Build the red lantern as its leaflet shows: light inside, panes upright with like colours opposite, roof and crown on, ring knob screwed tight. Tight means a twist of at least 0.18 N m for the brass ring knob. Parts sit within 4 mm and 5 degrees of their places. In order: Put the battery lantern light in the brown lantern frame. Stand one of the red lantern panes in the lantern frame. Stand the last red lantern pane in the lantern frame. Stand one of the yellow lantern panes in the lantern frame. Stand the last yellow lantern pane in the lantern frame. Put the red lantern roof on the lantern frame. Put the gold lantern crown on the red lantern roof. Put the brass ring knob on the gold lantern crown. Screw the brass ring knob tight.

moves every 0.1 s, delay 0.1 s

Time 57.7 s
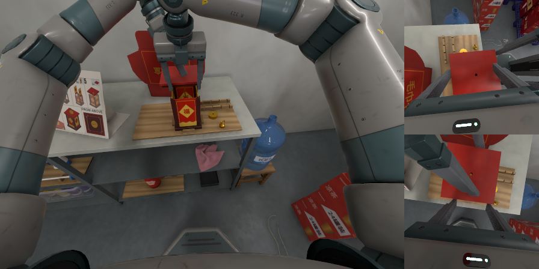C549 R486565366496595531599500513090e571517337 L484560390542590489513482402128e409531333

hold
hold
hold
hold
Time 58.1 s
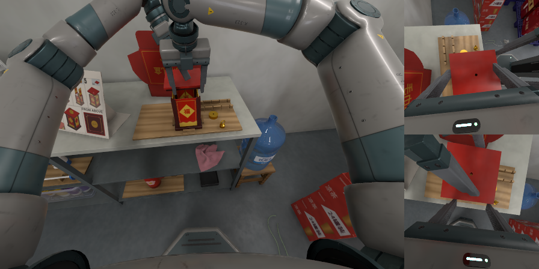C549 R488567366496595531599500513090e574518338 L486562390543590490513483402128e409533333

hold
L502499495
R500499502 L502501495498501500500
R500502503501501501500 L502504496497501500500
R500506503500501501500 L502507496
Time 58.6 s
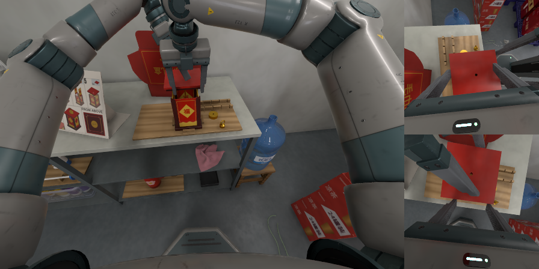C549 R488568366496595531599500513090e574518338 L486562390543590490513483402128e409533333

R500509503 L502510496
R501511503 L502512496498501500500
R500514503 L502515495
R500517502 L501517495
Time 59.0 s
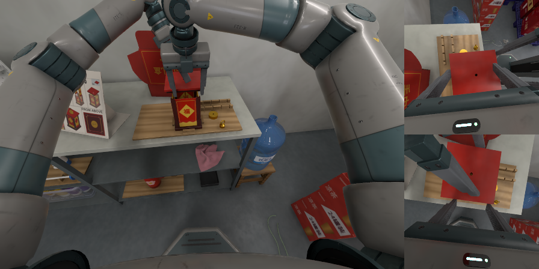C549 R488570366496595530599500513090e574520338 L486565390543590489513482403128e410535334

R500519502 L501519495
R501519502 L502519495
R501517502 L502517495
R501514502 L502515495
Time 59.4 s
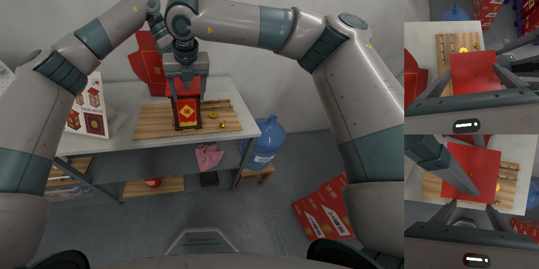C549 R488577366496595530599500513090e574524339 L486572390543590488513481403128e408539334

R501512502 L502512495
R500509502 L502509495
hold
hold
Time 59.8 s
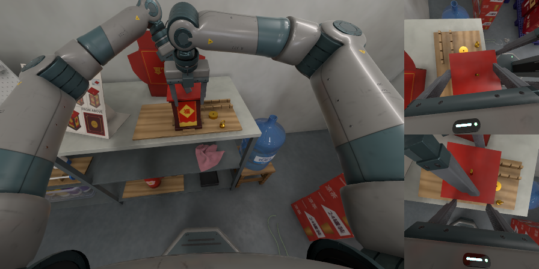C549 R488581366496595530599500513090e575527340 L486576390543590488513481403128e407542334

hold
R503499496 L500501502498501500500
R505499489502500500500 L497500508
R509500485504497501500 L493497513501499497500
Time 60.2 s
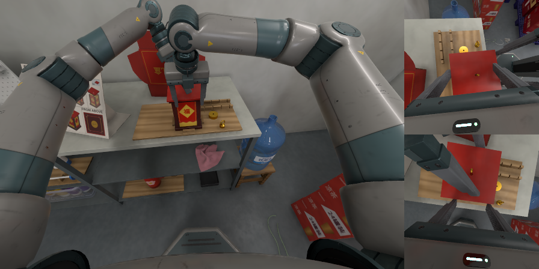C549 R488582366496595530599500512090e575527340 L486577390542590488512481403128e407542334

R513502485506494502500 L488491512505496493500
R522506491509489504500 L477484504509493489500
R532512498512486505500 L465479496510491486500
R541517508513484505500 L455480485510491486500
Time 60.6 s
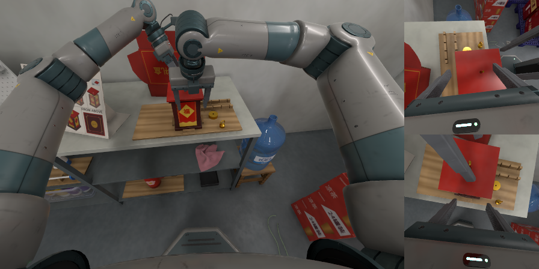C549 R492583362492593536598501518090e581528339 L482575394548587493514484402128e403543333

R547521516513483505500e575532480 L450485476509492487500
R549523525513484505500e577534474 L450495468508493489500
R548525531513485505482 L451504464506495490500
R543527537513485505500 L453512461506495491500
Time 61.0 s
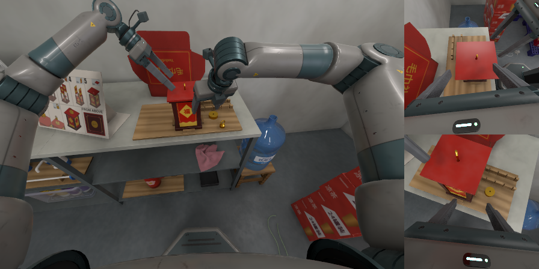C549 R506589367479586546593503536090e604537334 L467570389560579508522493403128e379549320

R537529541512485505500 L454517461505495491500
R529533544512486505500 L454519461506495491500
R520535545512487505500 L455518463506495491500e451519436
R511533538510490504500 L460512469506496492500
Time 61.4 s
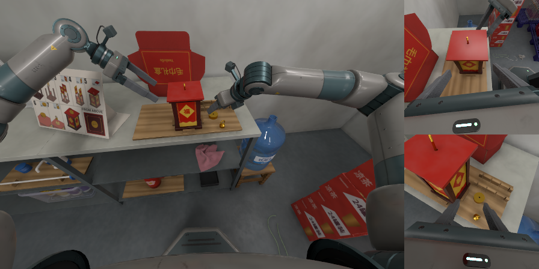C549 R518599380466578553585502552072e623550324 L451575377567572517528497404128e359558302

R504527528507493503500 L469505477505496493500
R500517516 L481501486
L491499493501499497500
hold
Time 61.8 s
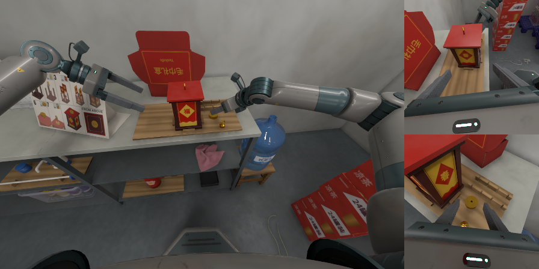C549 R521608391458572556580500560072e628559321 L440578369572565525533501405128e347561284

hold
hold
L501499499
hold
R500500500e498496502
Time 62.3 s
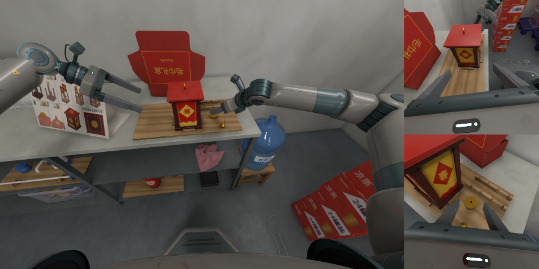C549 R521609391458571556580500560072e628559321 L439578368573564525533500405128e346561283

R497507504e493501505
R493515509
R489524513
R488529516
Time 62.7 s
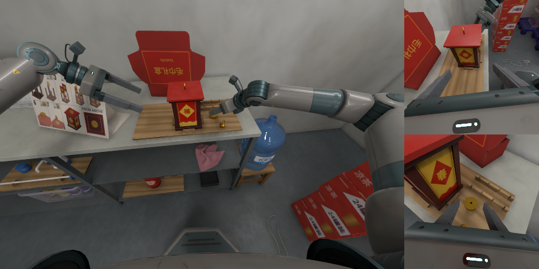C549 R519612393458571556580500560072e626560322 L439578368573564525533500405128e346561283

R489527514
R492521511
R496512506
hold
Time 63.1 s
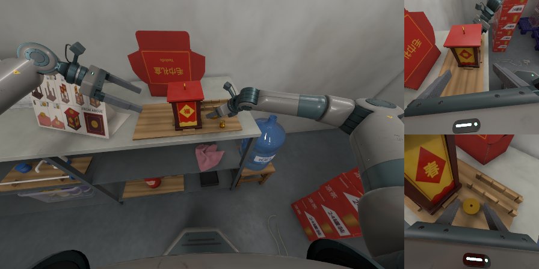C549 R516621398458571556580500560072e622565324 L439578368573564525533500405128e347561283

R500501500
hold
hold
R501499499500500500460
R501499499500500500460
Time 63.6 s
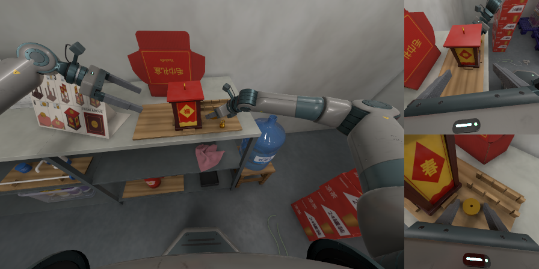C549 R515622398458571556580500560072e621567325 L439578368573564525533500405128e346561283

R501499499500500500460
R501499499500500500490
R501497499500500500490
R501487499500500500490
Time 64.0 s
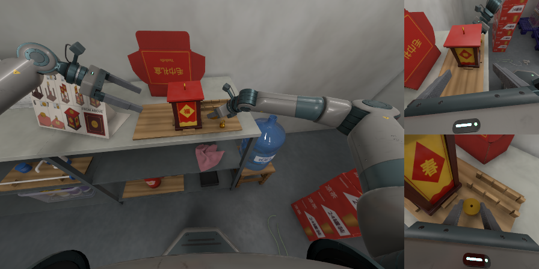C549 R515622398458571556580500560051e621567325 L439578368573564525533500405128e347561283

R500473499e499482503
R500456499e501471503
R500443498
R500435498
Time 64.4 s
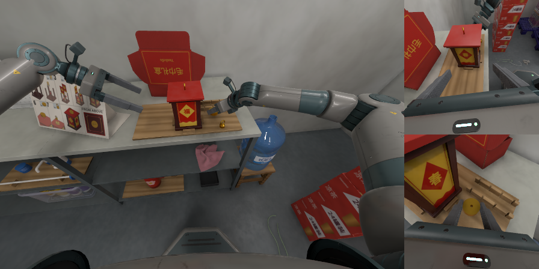C549 R515613398458571556580500560051e621562325 L439578368573564525533500405128e346561283

R500431497
R498430496e496460502
R495431494e493461503
R488432492e488461505
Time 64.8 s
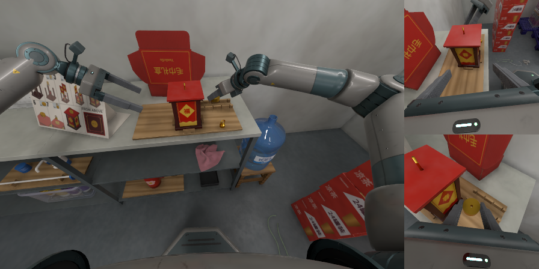C549 R515591398458571556580500560051e621550325 L439578368573564525533500405128e346561283

R481435491e483463507
R472440489e474465511
R463445488e467464513
R455452487
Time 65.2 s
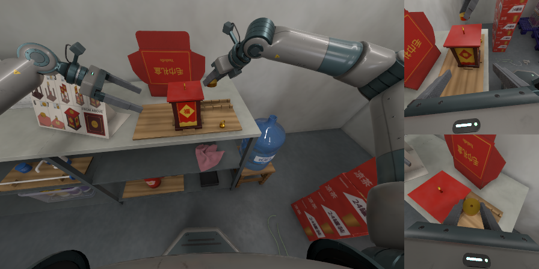C549 R508571395458572556580500560051e616537327 L439578368573564525533500405128e346562283

R449460487
R443475485
R443491486501500500500
R454507488
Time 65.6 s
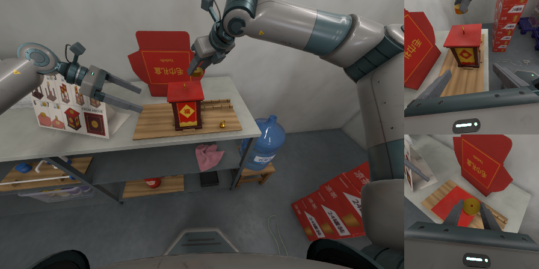C549 R491559391458572555580500560051e603527333 L439578368573564525533500405128e347562283

R470516491
R486515495
hold
R499502498
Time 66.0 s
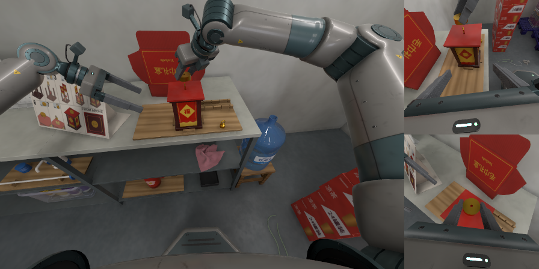C549 R481563389458571556580500560051e593527336 L439578368573564525533500405128e347561283

hold
hold
hold
R502504499
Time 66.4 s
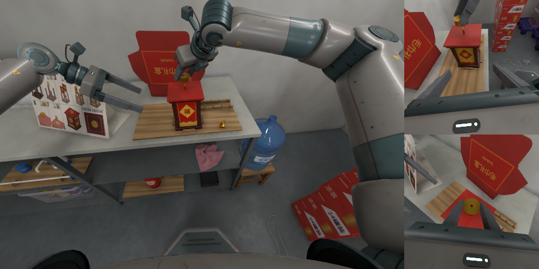C549 R481564389458571556580500560051e592528337 L439578368573564525533500405128e347561283

R502509499
R501512499
R501512499e500505501
R501511499e500505501
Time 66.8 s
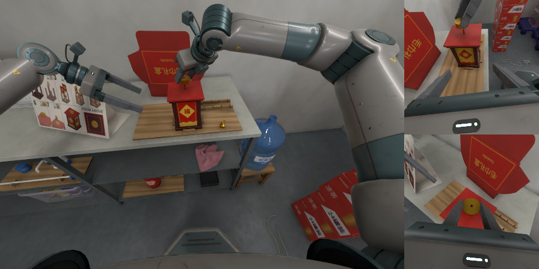C549 R481567389458571556580500560051e592529337 L439578368573564525533500405128e347561283

R501511498
R501512498
R501514499
R501514499
